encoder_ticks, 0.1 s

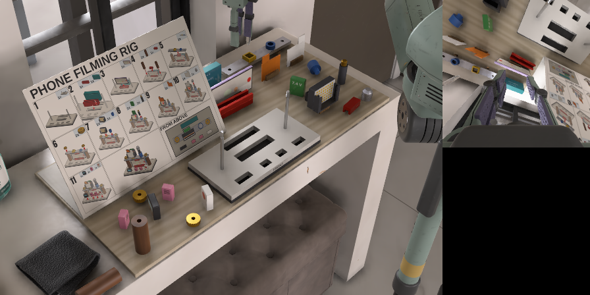R joints 42 115 -77 92 -64 101 30, 712 79 224, -1 0 -100, -44 90 0, 40. Torso joints 612. Base. Camera -235 953 1039, 56 -48 -68, -65 -76 0
2529,3357,1167,3100,1323,3192,2384,40,612,0,0,2048

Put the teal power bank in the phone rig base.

2509,3359,1133,3074,1318,3172,2565,40,612,0,0,2048
